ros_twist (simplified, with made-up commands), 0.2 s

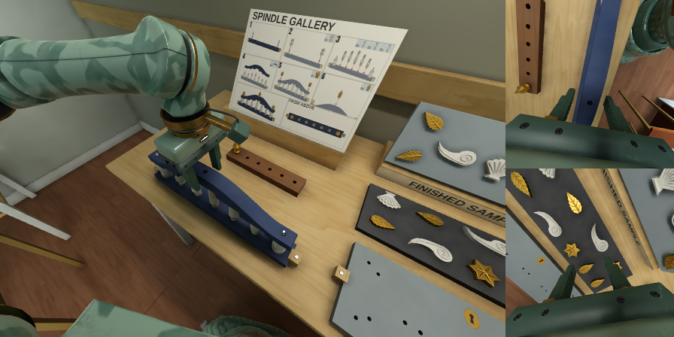R 413 -472 142, 0 1 -100, 75 -66 0, 53. L 401 162 155, 0 0 -100, -93 36 0, 54. Base. Head 13 50. Camera 194 17 451, 63 14 -76, 22 -98 0

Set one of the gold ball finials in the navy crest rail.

right_twist: {linear: {x: 0.020, y: -0.223, z: -0.064}, angular: {x: 0.02, y: 0.02, z: 0.00}}
right_gripper: {position: 0.053}
left_twist: {linear: {x: 0.020, y: 0.053, z: 0.112}, angular: {x: 0.00, y: 0.00, z: 0.00}}
left_gripper: {position: 0.054}
cmd_vel: {linear: {x: 0.000, y: 0.000}, angular: {z: 0.00}}
head: {pan: 0.00, tilt: 0.00}
